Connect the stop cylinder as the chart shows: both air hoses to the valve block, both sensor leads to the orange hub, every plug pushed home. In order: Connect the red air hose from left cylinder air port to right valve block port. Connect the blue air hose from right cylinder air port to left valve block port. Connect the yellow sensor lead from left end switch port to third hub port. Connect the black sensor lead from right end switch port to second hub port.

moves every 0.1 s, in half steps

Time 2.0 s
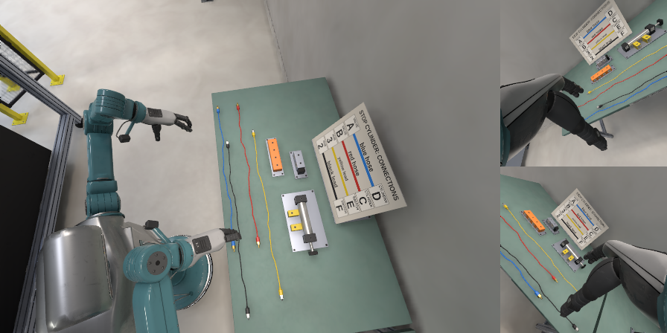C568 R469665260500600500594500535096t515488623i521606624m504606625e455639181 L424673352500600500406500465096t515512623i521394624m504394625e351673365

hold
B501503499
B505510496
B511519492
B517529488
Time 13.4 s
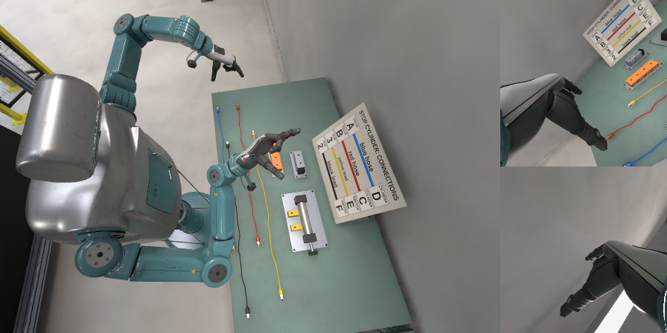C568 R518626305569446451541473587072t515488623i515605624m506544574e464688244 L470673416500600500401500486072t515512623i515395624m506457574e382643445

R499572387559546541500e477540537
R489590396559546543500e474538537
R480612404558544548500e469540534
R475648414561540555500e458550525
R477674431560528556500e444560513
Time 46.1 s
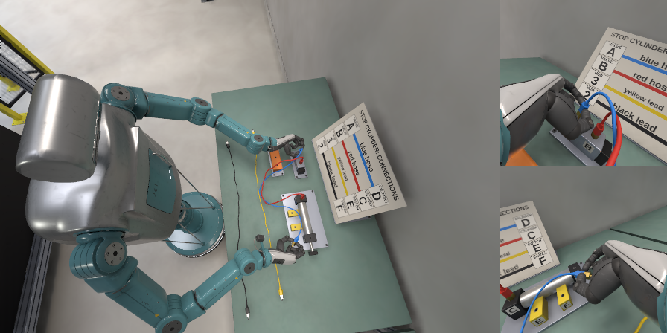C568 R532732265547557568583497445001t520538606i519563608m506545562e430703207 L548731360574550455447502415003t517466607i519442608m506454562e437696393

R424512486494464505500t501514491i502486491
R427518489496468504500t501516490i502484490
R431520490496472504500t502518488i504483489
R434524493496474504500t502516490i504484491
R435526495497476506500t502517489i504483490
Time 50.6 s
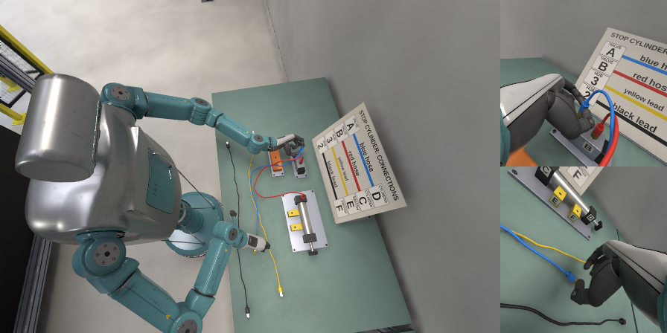C568 R495745260494598481598502480014t517526607i517568608m506543574e444690205 L548731360574550455447502415003t519466607i520442608m506454563e437696393

R501506504463502507500
R501504504460504507500 Lt500491495
R503504503461504508500
R501504501467502506500
R501504501472502505500
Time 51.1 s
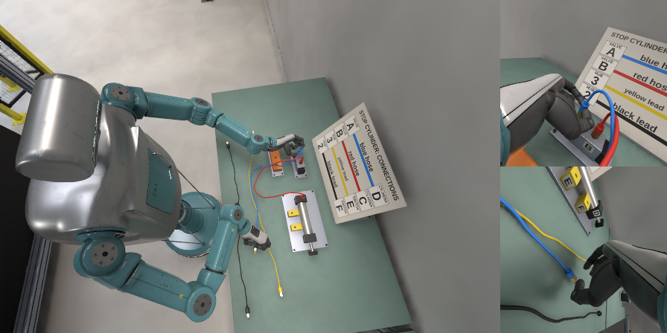C568 R495746260488586451597501477014t517526607i517568608m506543574e452694219 L548731360574550455447502415003t518466606i520442608m506454563e437696393

R500504500479500503500
R501502501489500502500
R501502501496500501500
R500500500
hold
hold
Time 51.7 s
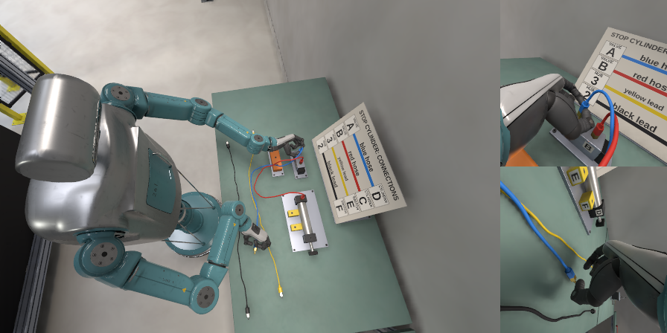C568 R495746259486582444597500476014t517526607i517568608m506543574e453695224 L548731360574550455447502415003t518466606i520442608m506454563e437696393

R499512499500494500500
R499522496500486500500
R499526496500486500500
R499524499500490500500
R499526499
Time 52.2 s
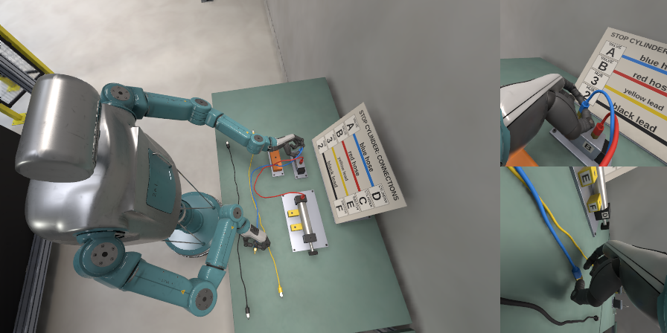C568 R495751259491582443599500484014t517526607i517568608m506543574e452696222 L548731360574550455447502415003t518466606i520442608m506454563e437696393

R499526499e499504501
R500516500
hold
Rt501500500
R499506501
Rt501503500i500498500
Rt501505500i500495500
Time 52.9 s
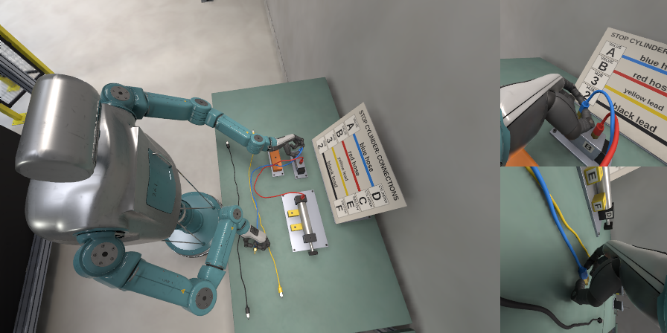C568 R495753258492582443599500485013t517527606i517567607m506543574e452696222 L548731360574550455447502415003t518466606i520442608m506454563e437696393

hold
hold
Ri501496500
Rt501501500i501496501
Rt501502500
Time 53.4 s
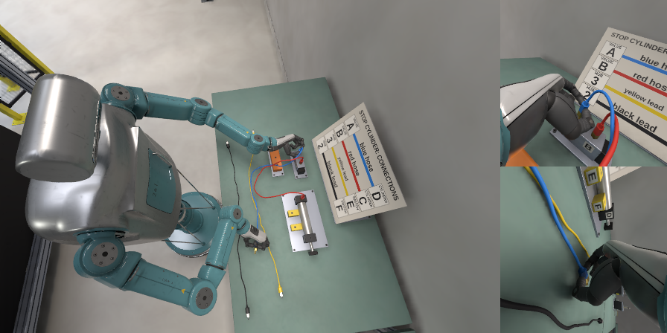C568 R496753259492582443599500485006t517531606i518561607m506543574e452696222 L548731360574550455447502415003t518466606i520442608m506454563e437696393

Rt500503500i500496501
Rt501500500i499500500
Rt501505497i501494497m500500499
Rt502513493i503488493m500500497
Rt503518490i504483490
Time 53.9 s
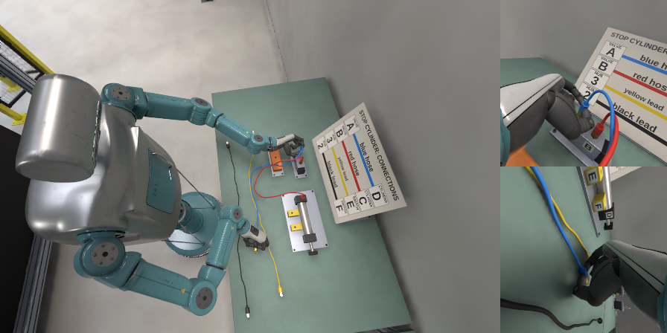C568 R496753258492582443599500485003t518534605i519559606m506543572e452696222 L548731360574550455447502415003t518466606i520442608m506454563e437696393

R497502500t502517491i503484491m500500497
R499484501t502517491i502483491m500500497
R500464500m500500497
R508454500504502496500t501514493i502487493m500500497
R516456499512504492500t501509495i501491495m500500497
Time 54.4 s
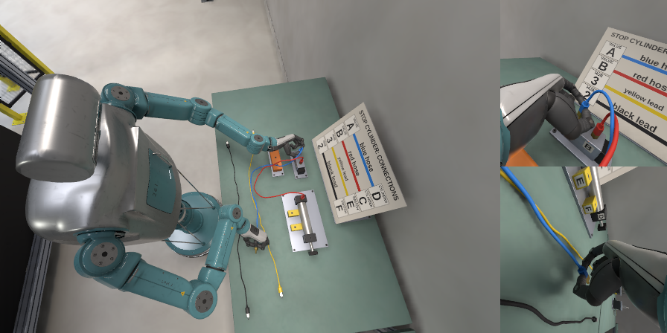C568 R496746259492584446599499484000t517535605i525558607m507543567e452694221 L548731360574550455447502415003t518466606i520442608m506454563e437696393

R524456500520508489500t501506497i498493497m500500497
R533454500526510484500m500500497
R535454500529512481500m500500497
R538454500529512481500e500480476
R540456502530512483500
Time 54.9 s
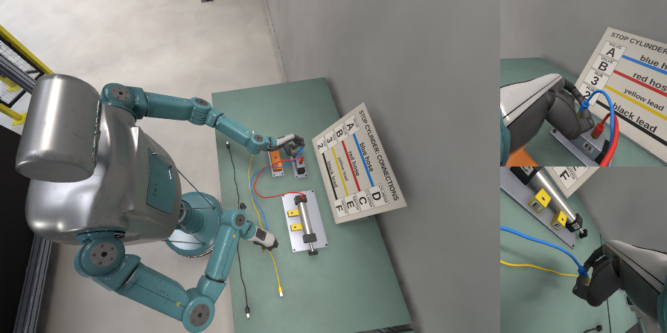C568 R506735260501595468596490473002t518534606i519558607m507544563e452690215 L548731360574550455447502415003t518466606i520442608m506454563e437696393

R542458502532512481500m500502499
R545464502531512480500
R547470500531512480500
R541478500531512480500
R534486499531512480500
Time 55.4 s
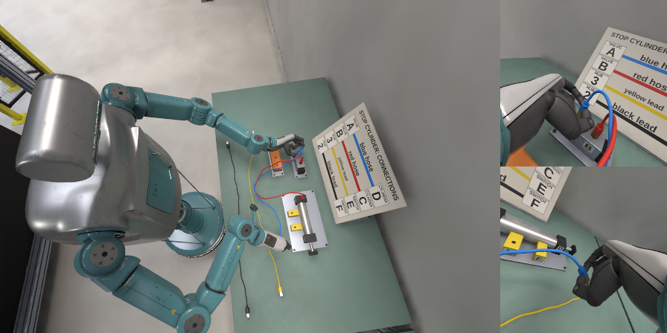C568 R518727261516599495590484459003t518534606i519558607m507545562e451688211 L548731360574550455447502415003t518466606i520442608m506454563e437696393

R531490498531512480500
R530490500532512481500
R531492501532512481500
R533494500531512480500e488504490
R534496499531512480500
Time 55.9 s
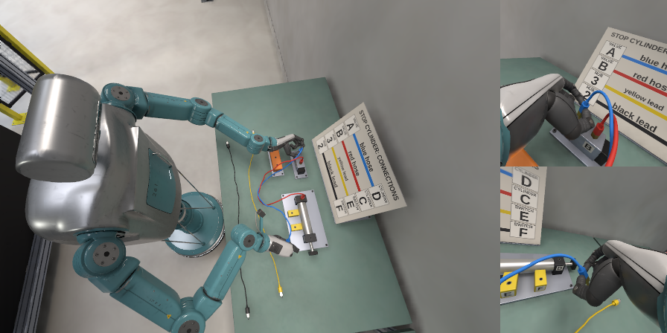C568 R527724262533592520581483444003t518534606i519558607m507545562e447690208 L548731360574550455447502415003t518466606i520442608m506454563e437696393

R534498499529510481500
R534500501529510481500
R535500503531512480500
R537502504532512481500t500508496i501492496
R537502501532512481500i501493496
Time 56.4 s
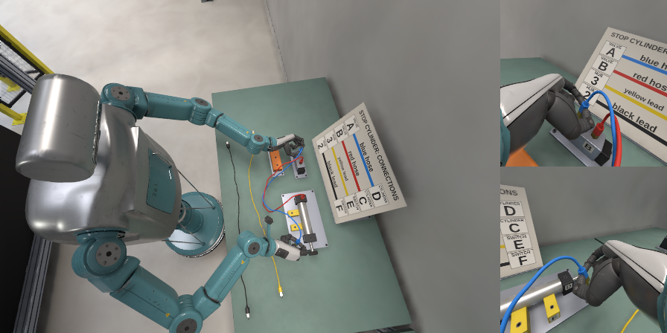C568 R537724264550576540572488432003t518534606i519558607m507545562e444694208 L548731360574550455447502415003t518466606i520442608m506454563e437696393

R537500501531512480500t500507496
R535502503531512480500t501508496i501492496
R532504506531512480500t501507496i501493496
R532508506529512481500t501509495i501491495e496524525
R534516510520510487500t501511494i502490494
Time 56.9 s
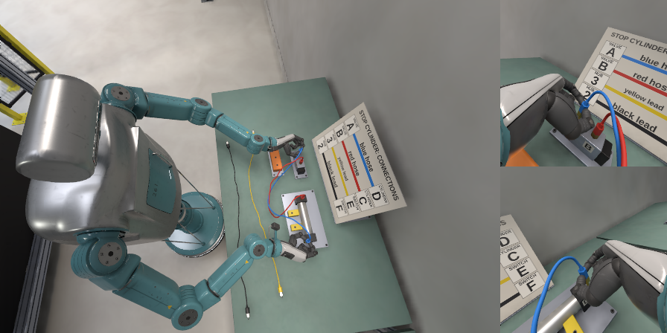C568 R547724265566554552563497423003t518534606i518558607m507545562e442700214 L548731360574550455447502415003t518466606i520442608m506454563e437696393

R536524516512506492500t500507496i501493496
R530530518
R523532517501500499500t501509495i502491495
R512520510t501508496i502492496
Rt500507497i501493497
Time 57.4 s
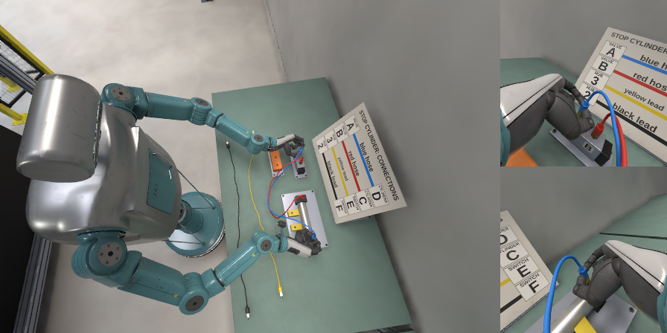C568 R553731269568551553562498422003t518534606i519558607m507545562e445703223 L548731360574550455447502415003t518466606i520442608m506454563e437696393

hold
hold
R500508500500500503500 L500506500497500500500
R500514500498500504500 L500512500496500498500
R500514500 L500516500
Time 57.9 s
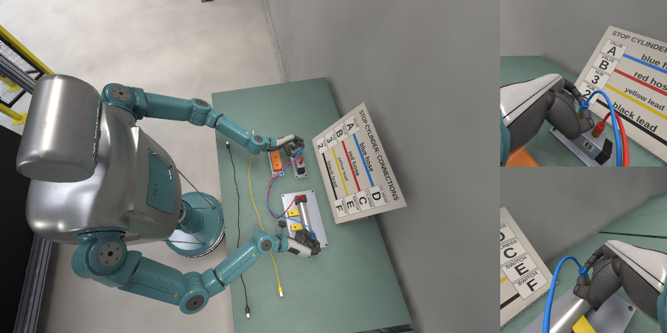C568 R553732269567552552562499422003t517534606i518558607m507545562e445704224 L548733360574549455447501415003t518466606i520442608m506454563e436697392

R499514501 L499514499
R499514501 L499512499
R499512501 L499514499
R499516501t501508496i502492496 L499514499e502500496
R499518501t501510495i502490495 L499516499t502490495e502500496
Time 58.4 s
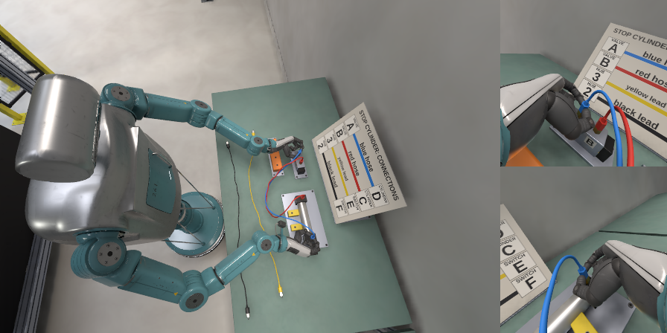C568 R553735269568552553562498422003t518534606i519558607m507545562e444704225 L548735359575549454447501415003t518466606i520442607m506454563e436698391

Rt501512494i502488494 Lt502488494i501511494e500500497
Rt501514492i502487492 Lt501486493i501513493
Rt501516491i503485491 Lt501484492i502514491
Rt502518490i504484490 L499506499t501483491i501516490
Ri502484490 Lt502481489i500517488
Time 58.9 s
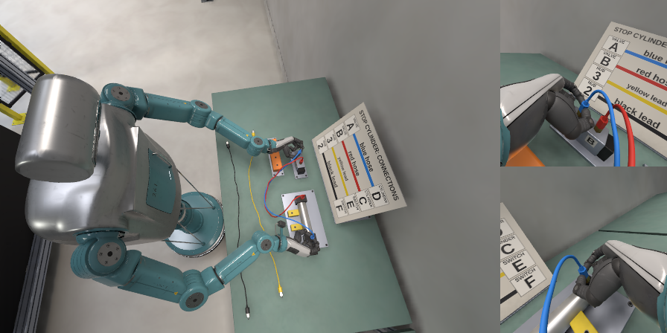C568 R553735269568552552562498422002t518535605i518559607m507545562e444705225 L548736360575549455447501415002t518465606i520442608m506454563e436698391

Rt502518490i503482489
hold
hold
hold
R497508500
R496514501 L496512496499500501500
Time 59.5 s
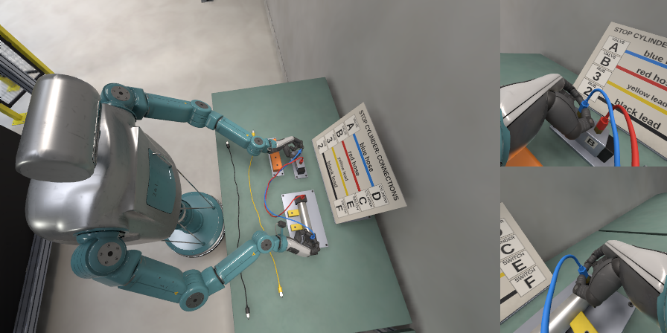C568 R553735269568552552562498422002t518535606i519559607m507545562e444705225 L548736360575549455447501415002t518465606i518442608m506454563e436697391

R496518501 L494518497
R494524503 L493524495e491516487
R494528503 L493528495e488520484
R494532503 L493530493t501483491
R493536504 L493534493t500482490
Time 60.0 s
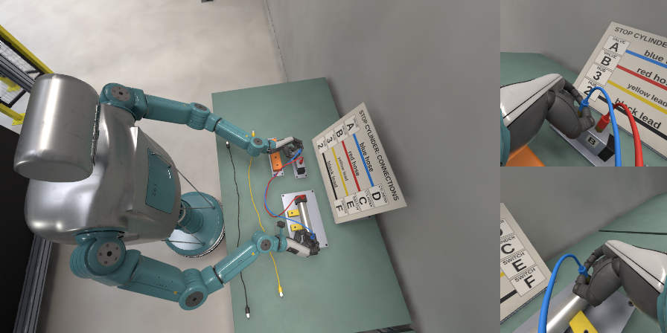C568 R553737269568551552562498422002t519535606i519559607m507545562e444705226 L548737360575548455447502415002t520464605i518441608m506454563e435699389

R493530504 L492534494
L493524495
R496518501 L494518497
R497510500 L497510497
R499502501 L499504499
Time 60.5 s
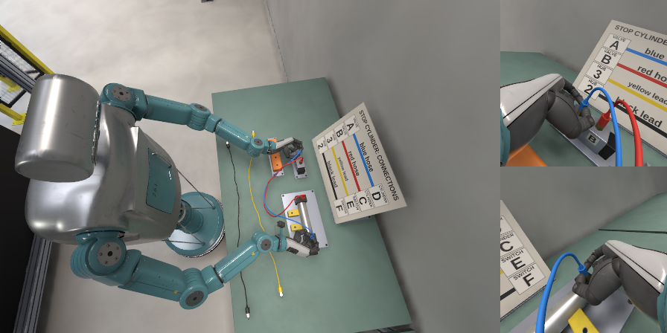C568 R553737270568552552562498422002t520536605i519559608m507545562e444705226 L548738359575549455447501415002t519464605i518441608m506454563e435700388

R500498500 L501498499
R500496500e505494493 L501496499
hold
hold
hold
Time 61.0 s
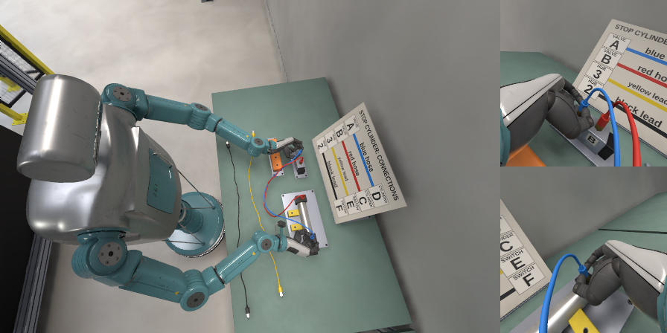C568 R553737270567552552562498422001t519536605i519559608m507545562e444705225 L548738359574549455448501415002t518464605i518441608m506454563e435700389

Rt501509496i502490495 Lt501491496i502510495
Rt501500500i500499500 Lt501500500i500501500
Rt500499500i500501500 Lt500501500i500499500
Rt500498500i499502500 Lt500502500i500498500
Rt500498499i500502499 Lt500502500i500498500
Rt500497501i499502499 Lt501503501i500498499
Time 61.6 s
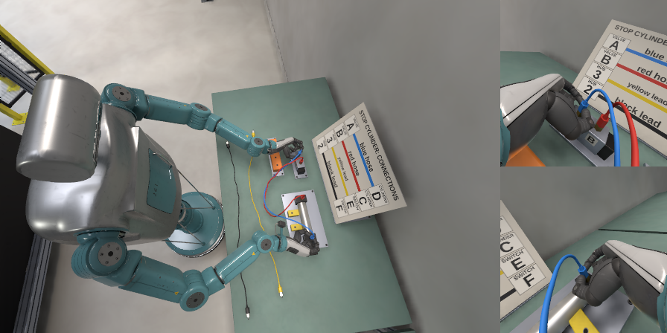C568 R553737270567552552562498422005t519533606i518561608m507545562e444705225 L548737359574549454447500415005t518467606i518438609m506454563e435700389

Rt499492500i499507499m500499504 Lt500508500i499493499m500501504
Rt499493501i499506500m500498507 Lt499507500i499494499m500502507
Rt499496500m500498507 Lt499504500m500502507
Rm500499507 Li500499500m500501507
R492494494m500500505 L490496507m500500505
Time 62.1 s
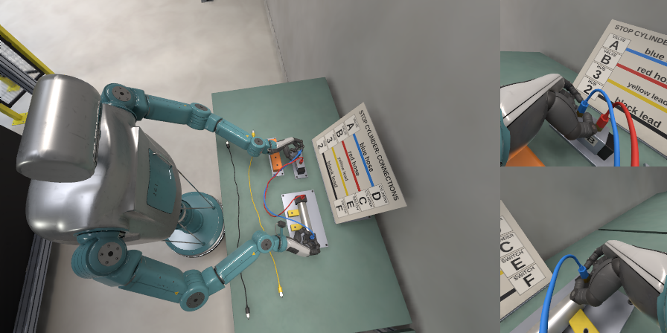C568 R553737270567552552562499422014t518526606i517568608m507543570e444705225 L548737359574549454447500415014t518474606i517432607m506457571e435700389

R478484482 L474484516
R466476472499500501500 L462476524
R462472467496498501500m500500501 L458474528504502502500m500500501
R469476466488494505500 L459478527511506506500e478486559
R477480469478490509500 L467480523521510511500
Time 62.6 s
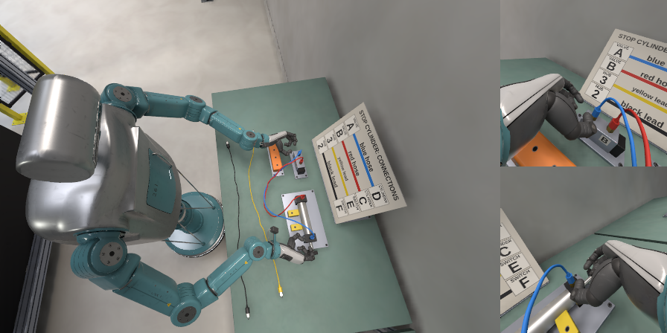C568 R545731262566555551563496423014t518526606i517568608m507543574e439702214 L539732365573552455446502416014t517474606i517432608m506457574e429700401

R483484472473486512500 L471484521528512515500
R484488471468482513500 L471488521529514520500
R484486468467482514500 L471486524529516520500
R484486468467484514500 L471486524530516518500
R484488468468484513500e507454463 L469488523530516518500
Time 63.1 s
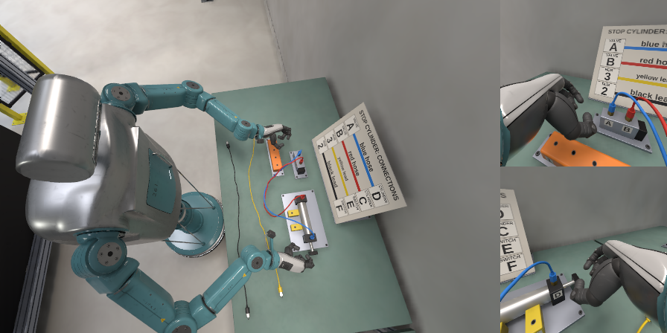C568 R540728254552575541575484436014t518526606i517568608m507543574e440692204 L530729371558573463435514426014t517474606i517432608m506457574e427691413

R484490468468484513500 L469490523530514518500
R483494467470484514500 L469494523530514518500e500462530
R483498470470482514500 L469496523530514518500
R483502470467482514500 L469500523530516518500
R483504470467484514500 L468504521530516518500
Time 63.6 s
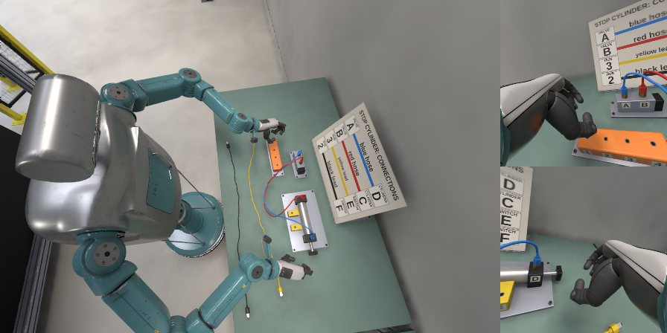C568 R535728245537590523586477454014t518526606i517568608m507543574e441683197 L521728378540589480423521440014t517474606i517432608m506457574e427683420

R484506468468484513500 L468508521530514518500
R484510471468484513500 L469510520530514518500
R486514473468484513500 L472512520532514520500
R484516474468484513500 L474514519529514520500
R484518471467484514500 L471518519529514520500
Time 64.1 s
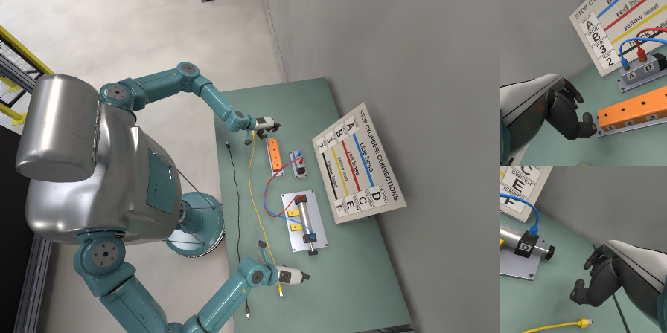C568 R530731236524597500594476475014t518526606i517568608m507543574e441678194 L512731384523597502412521458014t517474606i517432608m506457574e427679423

R484520471467484514500 L471520519530514518500
R483524472470484514500 L469522520530516518500e506488503
R483526472468484513500 L469526520530516518500e506486503
R483528472468484513500 L469526520530514518500e504494499
R483530472468484513500 L469528520530514518500
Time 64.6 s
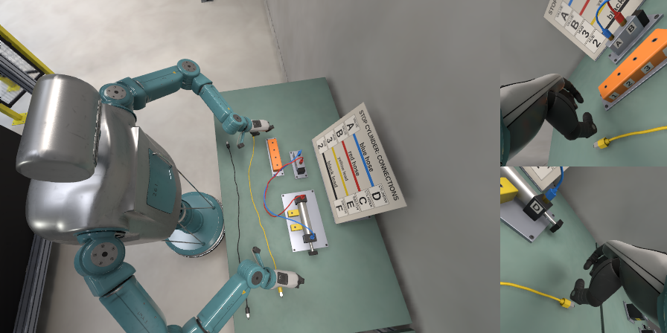C568 R526736228515596476598483493014t518526606i517568608m507543574e441677193 L504737390509596525405516474014t517474606i517432608m506457574e427676424

R483530472467484514500 L469528520530514518500
R483530472467484514500 L469528520530514518500
R484528474471484513500 L471526519529514517500
R485524475474486510500 L474524516525512515500
R487518480478490509500 L478520512519510512500
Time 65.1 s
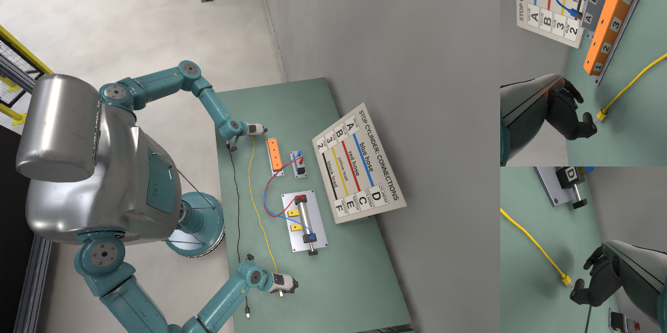C568 R521744219510586450599496513014t518526606i517568608m507543574e441678194 L495744396499586551401504491014t517474606i517432608m506457574e428677423

R491514487484492506500 L484514509514506509500
R495508494491496502500 L491508505510504505500
R497504497
hold
hold
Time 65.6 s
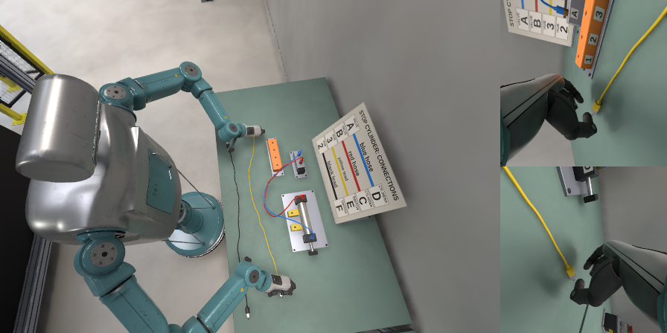C568 R520746217510582443599500516014t518526606i517568608m507543574e441678194 L493746398497582557400500495014t517474606i517432608m506457574e428678422

hold
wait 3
R500514503500498500500 L500514500
R501526504 L500526500
R500528503 L500528500
R501524501e507504507 L500524500
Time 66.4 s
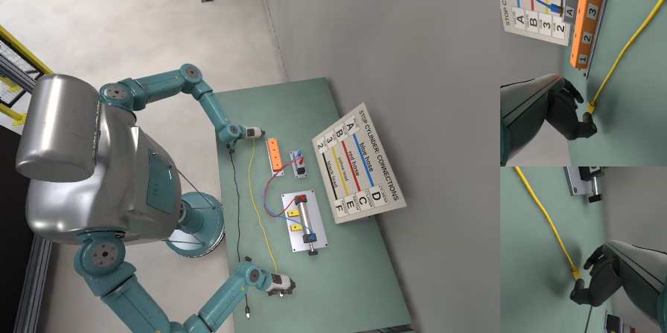C568 R520750218510582443599500517014t518526606i517568608m507543574e441680195 L493750398497582557400500494014t517474606i517432608m506457574e428680421

R500522500 L500522500
R500520500 L500520500
L499512501
hold
R500506500500500503500
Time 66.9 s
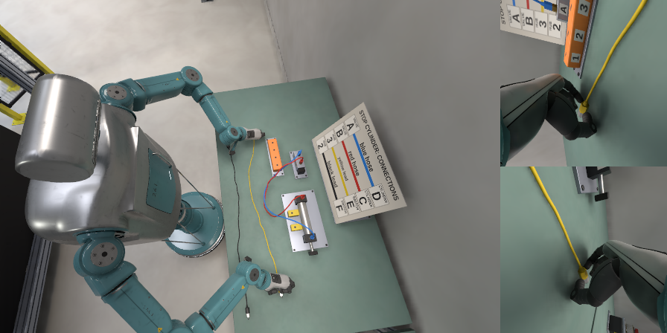C568 R520753218510582443599499517014t517527606i517568607m507543574e442681197 L493754398497582557400501495014t517473606i517432607m506457574e428682420

Rt500500501
Ri500500501 L499504499500500503500t500501501
Le504494499
Rt500499501
L500504500500500500500i500501501
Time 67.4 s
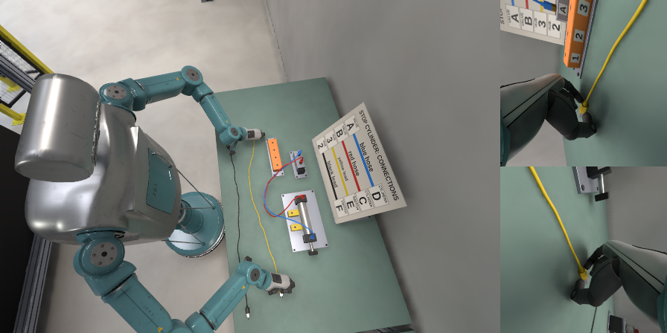C568 R520753218510582443599500517014t517527606i517567607m507543574e442681197 L493754398497582557400500494014t517473606i517432607m506457574e428681420

hold
Rt500502500i500498500 Lt501498500i500502500
Rt500505500i500495500 Lt501495500i501505500
hold
Li501505500
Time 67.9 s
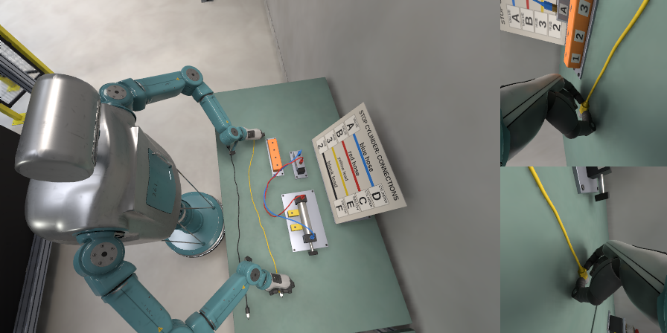C568 R520753218510582443599500517008t517531606i518564607m507543574e442681197 L493754398497582557400500494008t517470606i518436607m506457574e428681420

Rt501502500i501496501 Li500505500
Ri501496501 Lt500499500
Rt501502500i501496501 Lt500498500i500504500
Rt500503500i500495500 Lt500501500i500500501
Rt500502499i500497499 Lt501495497i501506497m500500498
Rt501509495i501491495m500500498 Lt502487493i503512493m500500497
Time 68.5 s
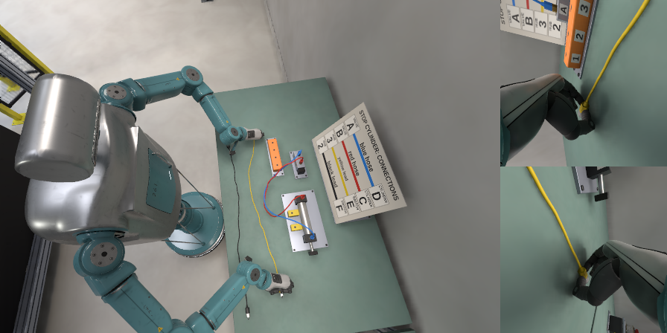C568 R520753218510582443599500517004t517533606i518560607m507543574e442681197 L493754398497582557400500494004t517467605i518441607m506457573e428681420

Rt502516491i503485491m500500497 Lt503482490i504517489m500500497
Rt503517490i504484490m500500497 L497504500t502484492i503516491m500500497
R497502500t503518490i504482490m500500497 L497502500t502483491i502517490m500500497
R499486501m500500497 L500482500i504517491m500500497
R500464503500500500500t502517491m500500497 L500464500m500500497
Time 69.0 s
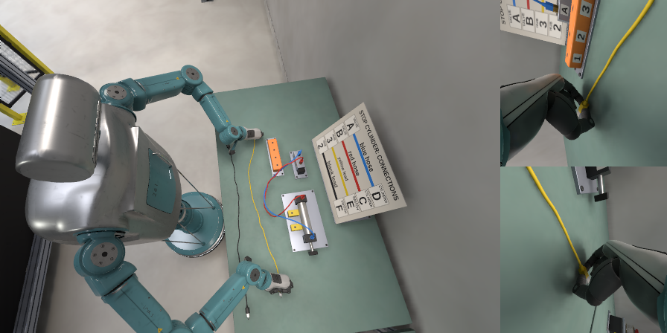C568 R520751218509582443599500517001t519535605i518558607m507543569e442681196 L493751398497582557400500495001t518466605i518442607m506457568e428680420

R504454507506502497500t501515491i503485491m500500497 L504456499496498498500t501487493i503514492m500500497
R504462513512506495500t500512494i502488494m500500497 L506462497490494495500t500491496i502510495m500500497
R508466520519512491500t499507496i501492496m500500497 L509466498482490489500t500494497i502507496m500500497
R512466525527516488500t499506497i501493497m500500497 L510470496475488485500m500500497
R512468527530516486500m500500497 L512470495472486482500t500493496m500499498
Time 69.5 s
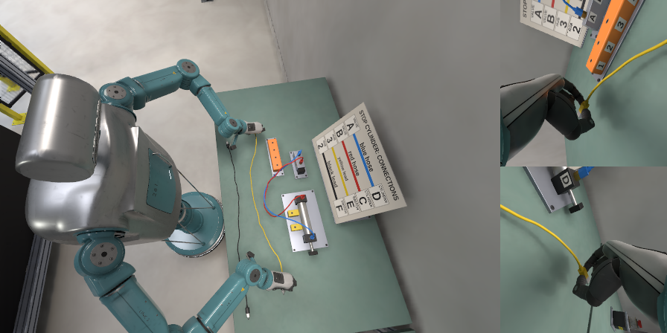C568 R522741223511589457599491507002t518534606i518558607m507543564e441677194 L495742396501590544401507486002t518466606i519442607m506457564e426677424

R512470530530516486500t500507496m500501498 L514470495471486483500
R511472533530516486500 L514470495471486483500e487486518
R513472534530518486500 L514472495471486483500
R514476536530518486500 L514476492471486483500
R514480539530516486500 L517480492472486482500
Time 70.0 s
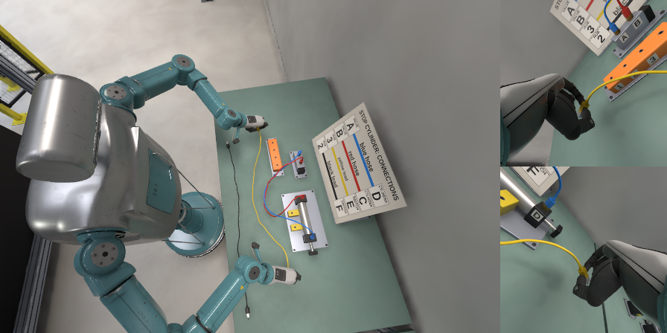C568 R526735233518596481597479487002t518534606i518558607m507544563e441678194 L500735394511597520406517470002t518466606i520442607m506456563e422675428

R513484537530516486500 L516484494472486482500
R510490532532516487500 L514488492470486482500
R510494529532516484500e498508504 L512494495470486482500
R510496526532516484500 L510496496471486483500
R509498527530516486500 L510498496471486483500
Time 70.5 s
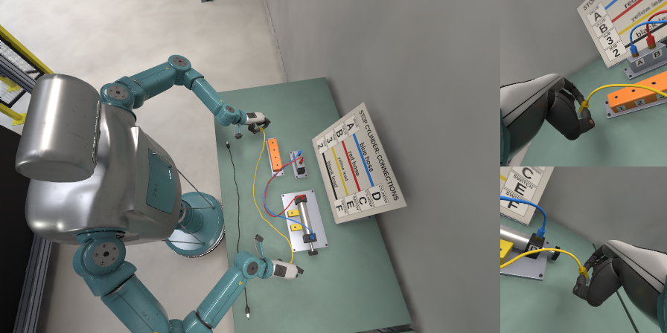C568 R529732242530595506590474466002t518534606i518558607m507544563e441681196 L504733391526596496414521453002t518466606i520442607m506456563e417676430

R507500526530518486500 L510500496472486482500
R509500527530518486500 L510502496472486482500
R510502529530516486500 L512502495471486483500
R510502529530516486500 L513504493471486483500
R509506530530518486500 L512504492471486480500e490516498
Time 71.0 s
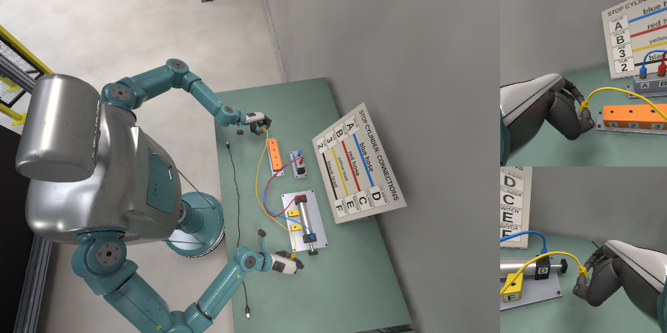C568 R532732251544586526580476445002t518534606i518558607m507544563e440688199 L508733389543587476425520437002t518466606i520442607m506456563e413681430

R510506532530518486500 L512504492471486480500
R510506532530516486500t500508496i502492495m500501500 L510506493471486483500
R509506533530516486500t500507497i502492496 L512508492471486483500
R509508533530516486500 L510506491472486482500
R510506534530518486500e497532535 L510506491472486482500
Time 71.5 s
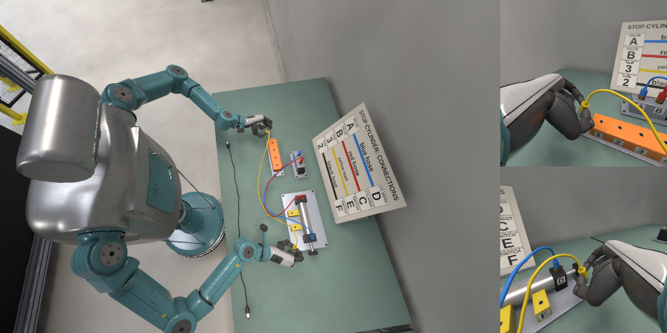C568 R535733260559570540568485428003t518534606i519558607m507545563e438698206 L511734386560570462437513423002t518466606i520442607m506456563e410687428

R510506534530518486500 L509506489470486482500
R507506534530516486500 L509508489470486482500
R506508536530516486500 L509508486474486483500
R507506546523512490500 L515506472481490488500
R506506557513508493500 L523506457488494492500e523526466
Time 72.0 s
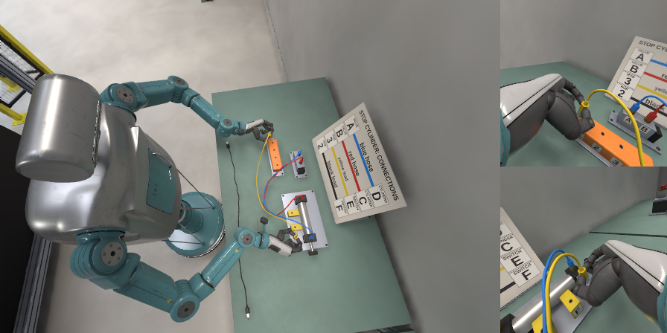C568 R537734271571552547556497417003t518534606i519558607m507545563e437706218 L515735381573552456447502415002t518466606i520442607m506456563e409696422

R504506567507504496500 L525508442e533524459
R501506575 L523506430e535524452
R498506578 L519506426e535524449
R497506576 L517504430e532522449
R499506564t501509496i501491496 L515504443e526518457
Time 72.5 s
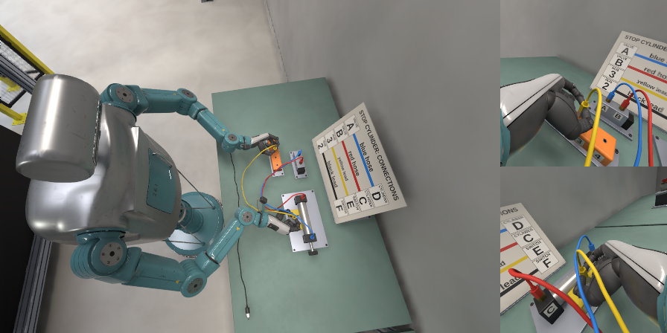C568 R537736290572550547555498417003t518534606i519558607m507545563e440711234 L521736363574551456448502415002t518466606i520442607m506456563e417702410

R500502547 L512504457e518510467
R499502525 L505502476
R498500510
hold
L500500500
